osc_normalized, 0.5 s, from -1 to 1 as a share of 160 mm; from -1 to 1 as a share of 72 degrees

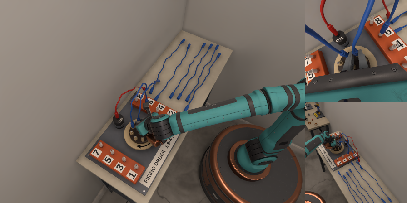R 748 73 105, 51 -41 -76, -63 -78 0, 15. Camera 625 523 1014, 8 -53 -84, -98 -17 2

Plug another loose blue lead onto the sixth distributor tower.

[0.006, -0.005, -0.047, -0.001, 0.002, 0.000, 1.00]
